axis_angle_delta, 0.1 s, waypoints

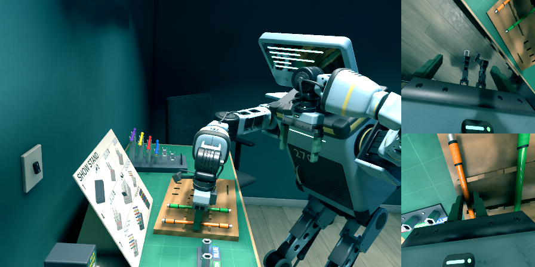R 632 20 37, 8 -6 -100, -58 -82 0, 24. L 398 169 289, 0 0 -100, 0 -100 0, 110. Base. Camera 1175 856 601, -52 -81 -27, -85 52 6

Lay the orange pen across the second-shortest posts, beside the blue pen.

right position: 0.0 0.0 0.0; gripper: 0.0
left position: 0.0 0.0 0.0
base: 0.0 0.0 0.0
